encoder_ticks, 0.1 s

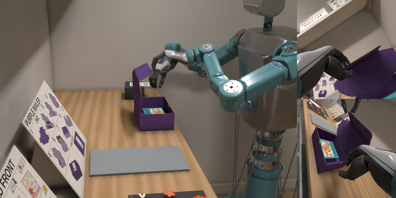R joints 39 41 -18 112 61 -73 -6, 532 -210 130, 15 15 -98, 74 63 21, 28, tips 15 25 124, 21 68 125, 4 68 126. L joints 74 19 -66 118 2 -88 75, 565 -3 263, 60 -22 -77, -79 -2 -61, 25, tips 15 -29 124, 21 -68 125, 4 -69 125. Torso joints 275. Base. Camera 826 1451 627, -14 -94 -32, -99 14 2
2491,2512,1844,3324,2746,1216,1976,28,15,25,124,21,68,125,4,68,126,2886,2259,1301,3393,2066,1045,2907,25,15,-29,124,21,-68,125,4,-69,125,275,0,0,2048

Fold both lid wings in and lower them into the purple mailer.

2512,2509,1871,3306,2759,1198,2035,28,15,25,124,21,67,126,4,68,125,2867,2313,1368,3420,2161,1075,2917,28,15,-25,124,21,-68,126,4,-68,126,273,0,0,2048
